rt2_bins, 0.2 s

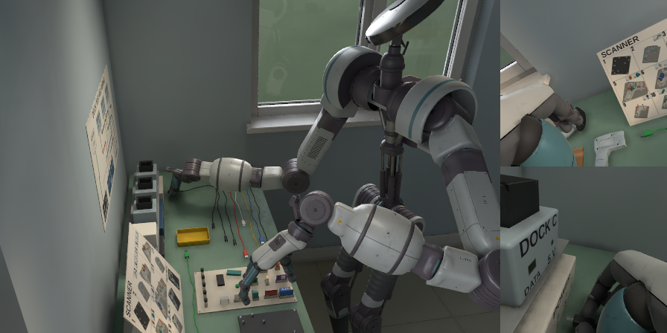R 541 -754 740, 36 -19 -91, -38 -92 5, 0, tips 26 43 133, 27 71 135, 9 56 78. L 605 274 1052, 0 0 -100, -100 0 0, 119, tips 21 13 152, 30 -130 154, 6 -130 154. Base. Camera 1069 1058 1911, -40 -78 -49, -89 46 1

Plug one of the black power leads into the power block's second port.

0 133 127 128 129 128 131 255 128 130 126 128 126 127 128 128 129 128 128 128 128 128 128 0 128 128 128 128 128 128 128 128 128 128 128 128
